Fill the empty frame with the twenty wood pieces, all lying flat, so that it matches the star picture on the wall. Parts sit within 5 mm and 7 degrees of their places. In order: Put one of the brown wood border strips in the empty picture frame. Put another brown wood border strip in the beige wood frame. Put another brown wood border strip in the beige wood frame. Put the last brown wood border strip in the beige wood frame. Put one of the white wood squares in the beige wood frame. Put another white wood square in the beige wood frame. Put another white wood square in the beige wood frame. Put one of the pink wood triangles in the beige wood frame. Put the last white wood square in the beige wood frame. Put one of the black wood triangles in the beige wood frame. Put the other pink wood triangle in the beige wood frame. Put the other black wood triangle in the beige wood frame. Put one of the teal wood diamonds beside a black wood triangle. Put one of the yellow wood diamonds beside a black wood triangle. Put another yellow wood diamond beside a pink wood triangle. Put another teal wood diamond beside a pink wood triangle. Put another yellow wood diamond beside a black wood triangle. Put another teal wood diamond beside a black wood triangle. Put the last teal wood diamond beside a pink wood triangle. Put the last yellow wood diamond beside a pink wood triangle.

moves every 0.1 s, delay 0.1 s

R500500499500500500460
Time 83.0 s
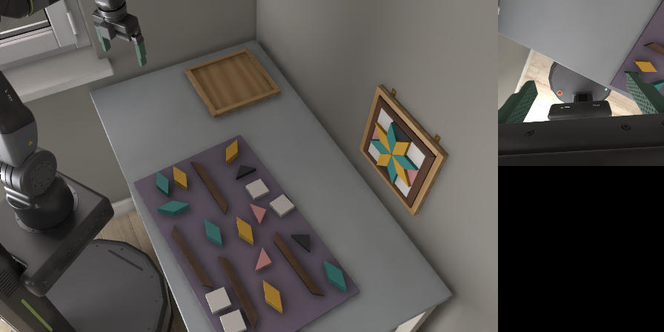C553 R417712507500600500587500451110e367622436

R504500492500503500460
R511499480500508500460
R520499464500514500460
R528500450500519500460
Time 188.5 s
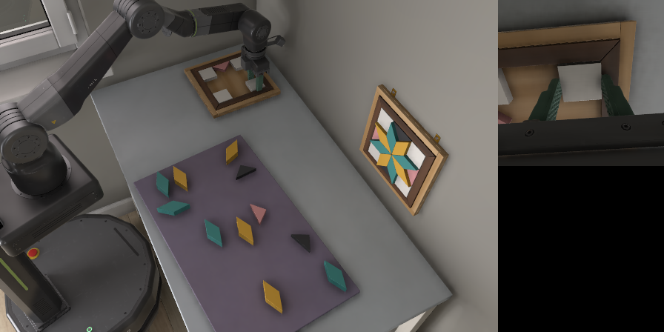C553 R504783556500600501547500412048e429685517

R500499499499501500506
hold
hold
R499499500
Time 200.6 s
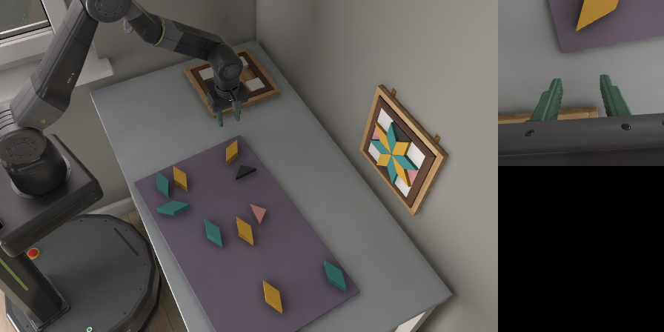C553 R485776503500600501410500457045e419653491

R519499437499501499500
R519500436499502499500
R518500437
R518499437500501500500
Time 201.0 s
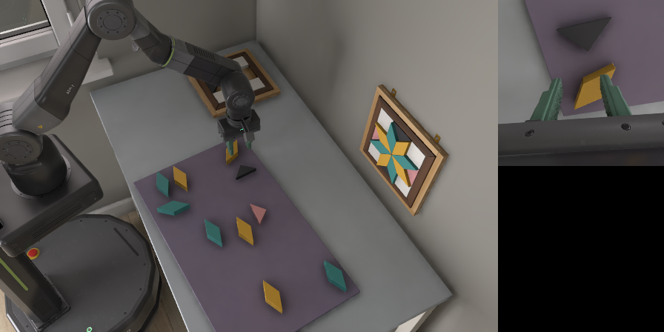C553 R494776476500600500409500458045e426653477

R519499437500501500500
R519499437499502500500
R518499438
R516500445
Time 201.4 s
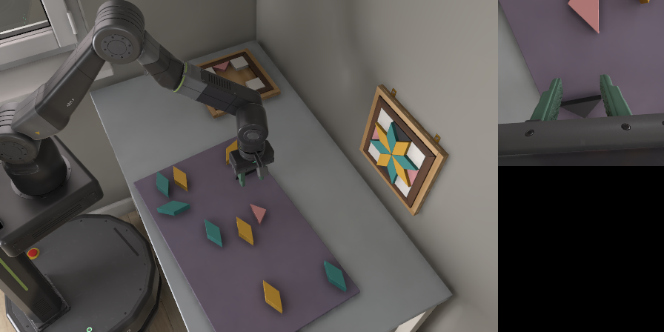C553 R503776448500600500408500460045e432657462

R513503455500501499500
R508506471
R504508484
R501505494
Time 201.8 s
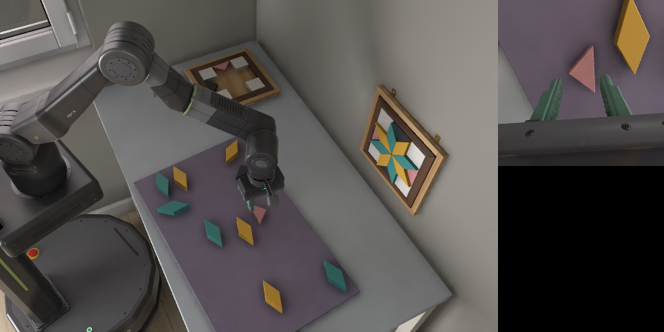C553 R508778432500600501408500461045e437662452

hold
hold
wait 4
R498499501
hold
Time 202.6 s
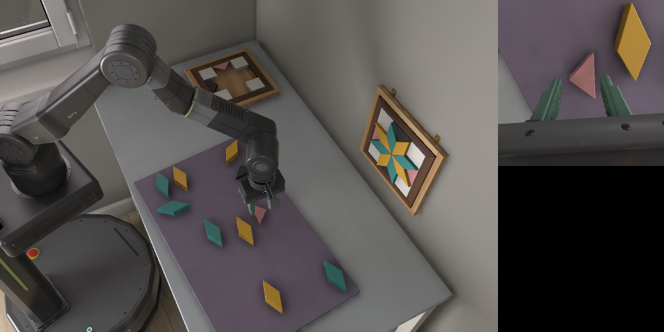C553 R509779431500600500408500461045e438663451

hold
hold
R498508500
R498515500500500500460
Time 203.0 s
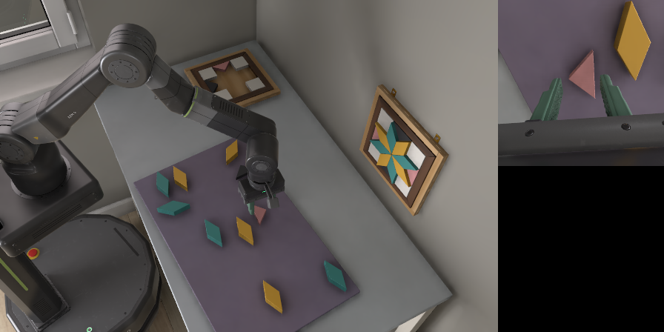C553 R509779431500600500408501461045e438663451

R498512500500500500460
R499503500500500500460
R498499500500500500461
hold
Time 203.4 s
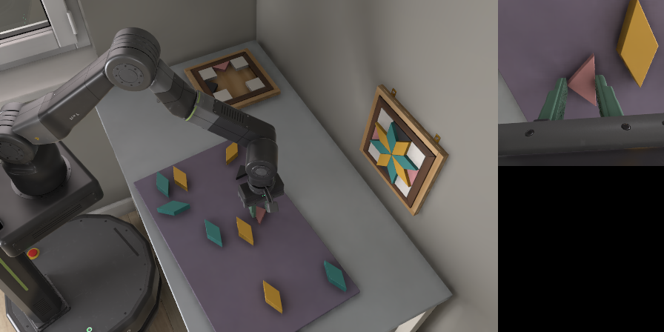C553 R508784431500600500408500461033e440665451

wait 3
R499485502
R498473508500498500500
R495476531500488500500
R492487554500478500500
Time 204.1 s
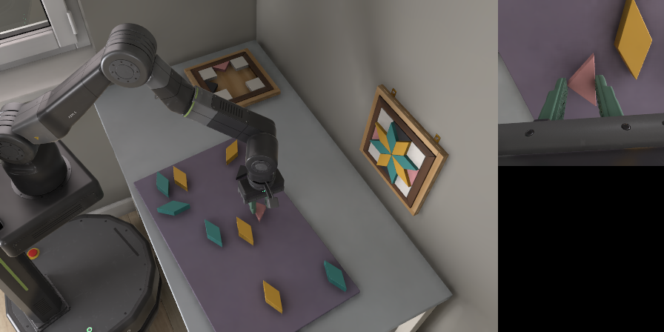C553 R508778432500600500408500460033e437662452

R491494567499473500500
R490498568500472500500
R490500567501473500500
R490499567501473500500
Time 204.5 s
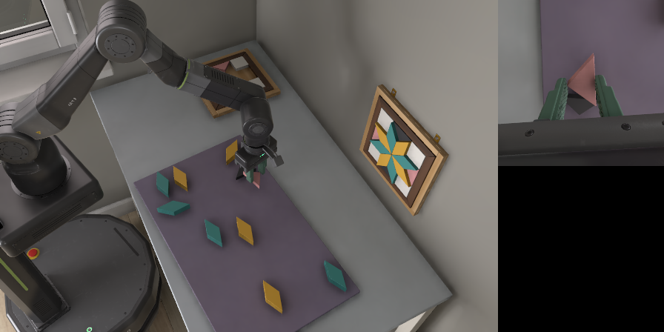C553 R504775459500600499429500429033e433658466

R490498567500473500500
R489499567500473500500
R490499567501473500500
R490499568501473500500
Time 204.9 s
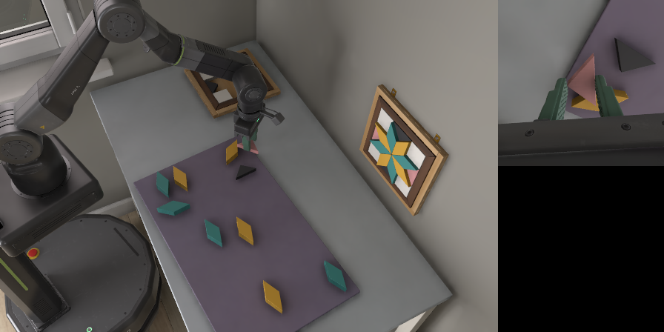C553 R500775488500600499463499407033e429657481

R490499568500473500500
R490500567500473500500
R490499567501473500500
R491499566501473500500
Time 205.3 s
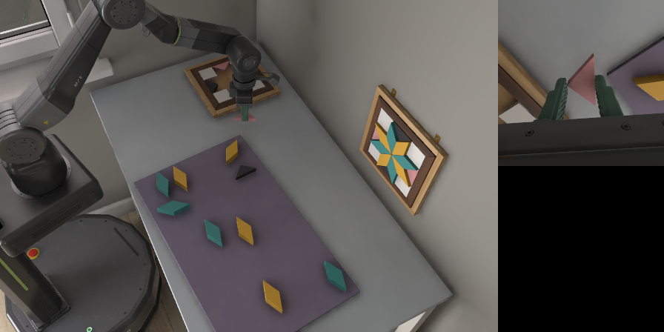C553 R496775517500600499504499400033e425660496

R491500559500476500500
R492501548500481500500
R495503532501486500500
R497505518501491500500
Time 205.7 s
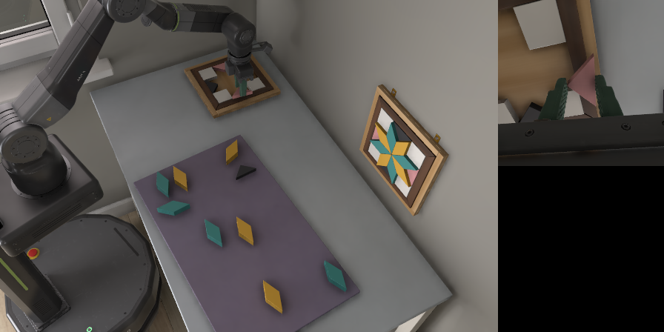C553 R492775543500600499539499408033e422666509

R499503507
R499501502
hold
hold
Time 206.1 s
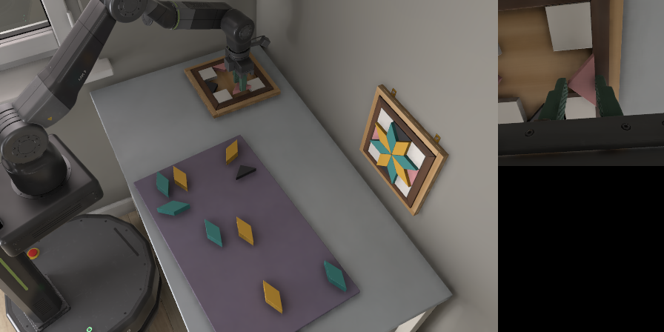C553 R492777548500600500546500411033e422669512

hold
hold
R500499499
R500499498
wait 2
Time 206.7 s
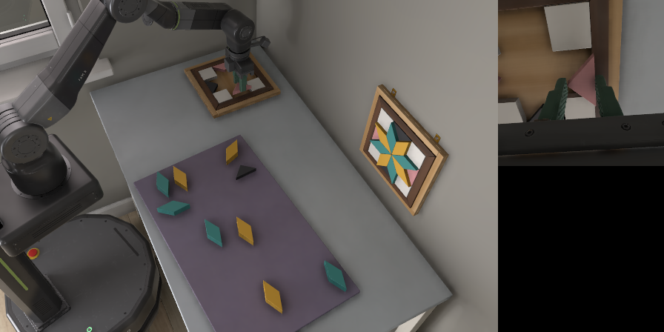C553 R492777547500600500546500411033e422669512

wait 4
R499504502
R498508503500499500500
R498510503
R499509501
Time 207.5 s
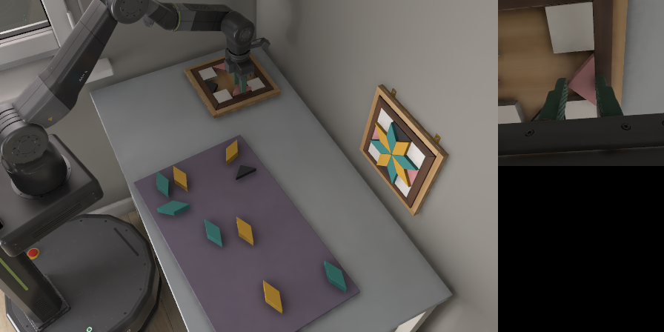C553 R492780548500600500547500411033e422670512

R500508498
R501506497
hold
R500500499
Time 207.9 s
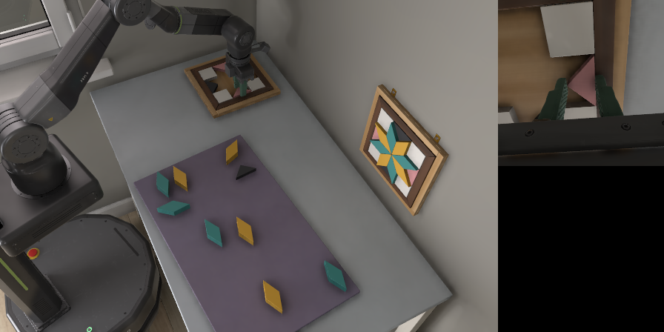C553 R492783548500600500547500412033e423672513

hold
hold
R499499499500500500510
R499499499500500500506
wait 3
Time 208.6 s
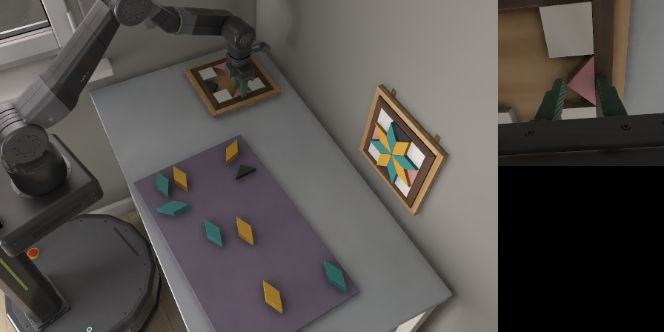C553 R492783548500600500547500412043e424672513

hold
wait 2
R499488497
R499478490
R500479469
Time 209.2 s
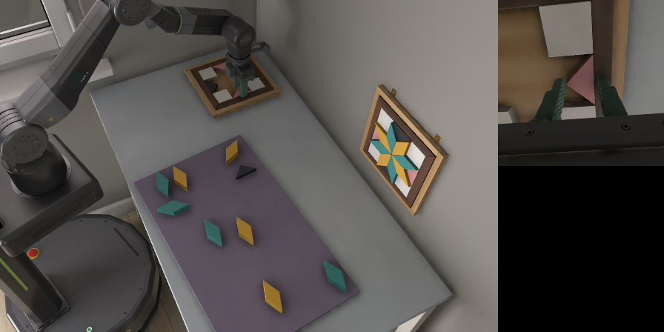C553 R492781547500600500547500412039e423671512

R502489449500499500506
R502496439
R501498438500498500500
R501499439
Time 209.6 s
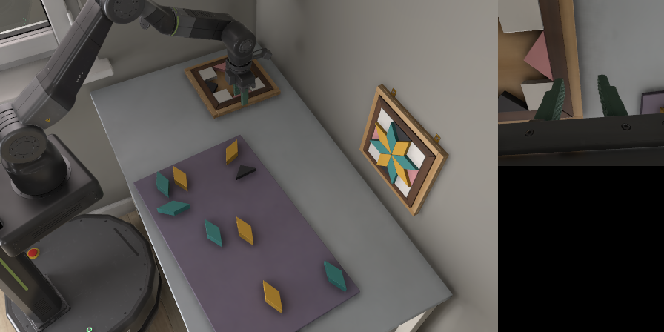C553 R493776528500600500547500412046e423662502

R502499439500499500500
R502499438499499500500
R501499438499498500500
R501499439
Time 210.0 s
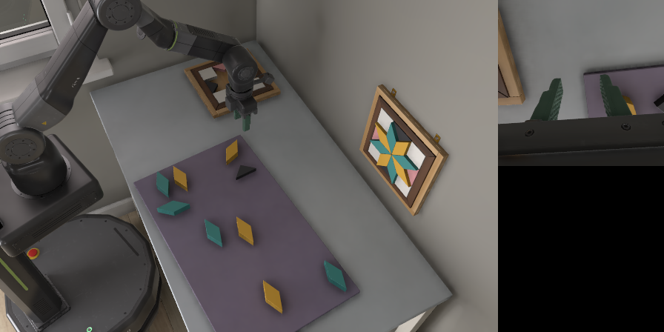C553 R494776502500600500549500413045e425657488

R501499440500499500500
R501501446
R501503456499499500500
R500506471
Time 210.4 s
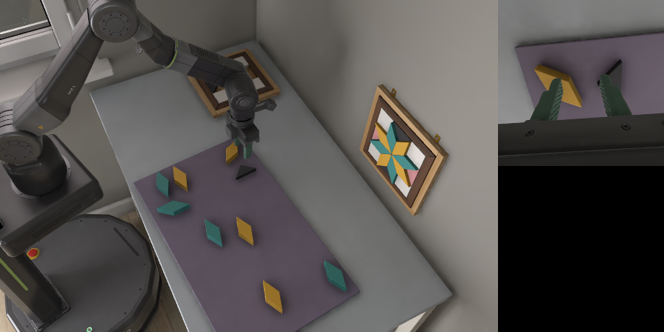C553 R495776476500600501551501414045e427654475

R499508485
R498505494
R499501498500499499500
R499499500
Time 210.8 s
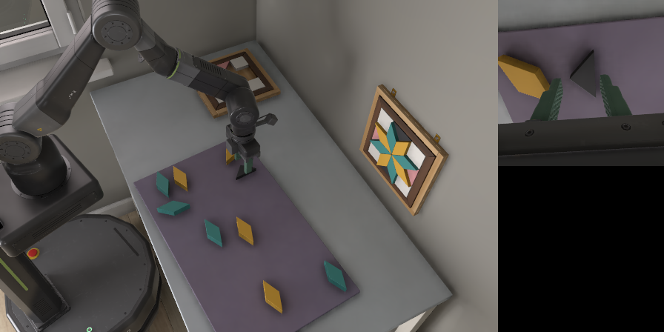C553 R496779468499600500552500414045e430655471

hold
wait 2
R499499501
hold
hold
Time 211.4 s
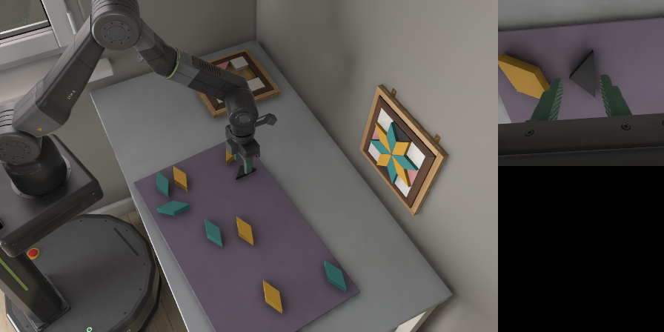C553 R496779468500600500553500415045e429655471

hold
R499508500
R499516499500501500460
R499512499500501500460
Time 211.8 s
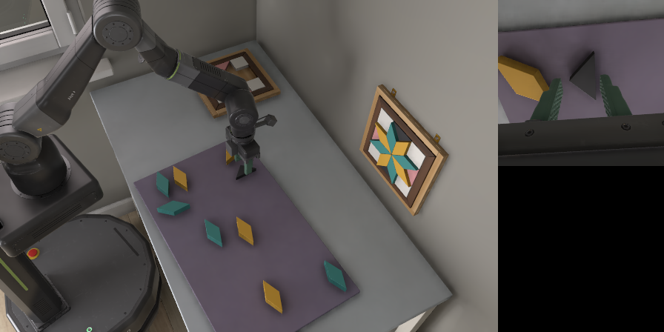C553 R496782468500600500552500415045e430656471

R499503500500500500460
R498499500
R498499500500500500466
hold
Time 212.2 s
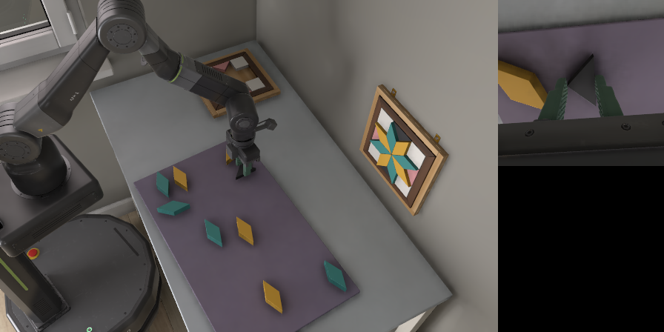C553 R496784468500600500552500415033e432658471

R499499500
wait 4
R499485502
R499473509500497500500
R500476531500487500500
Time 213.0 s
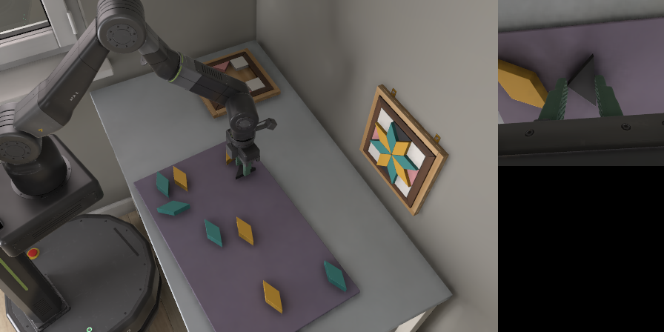C553 R496782468500600500552500415033e431657471

R501488555500477500500
R502495567500473500500
R502497568500472500500
R502499568500471500500
